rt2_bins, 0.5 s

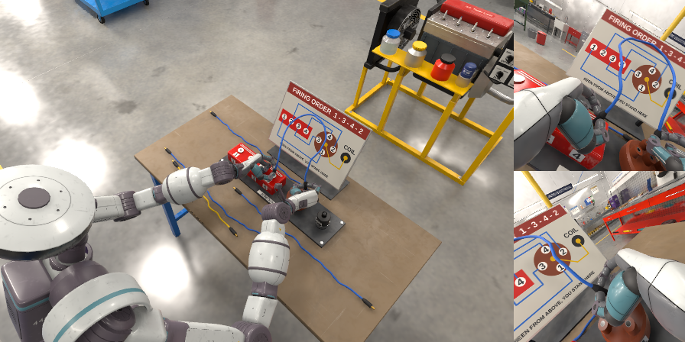R 927 -98 108, 65 59 -48, 68 -74 0, 1, tips 25 42 133, 30 71 134, 8 56 79. L 883 46 92, 51 -70 -50, -81 -58 -1, 1, tips 29 -42 133, 31 -71 135, 9 -56 79. Base. Camera 173 -640 1369, 41 46 -79, 75 -66 0

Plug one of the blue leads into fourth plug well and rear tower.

0 128 133 135 139 115 128 255 128 129 127 128 128 128 128 128 128 128 128 128 128 128 128 255 128 128 128 128 128 128 128 128 128 128 128 128
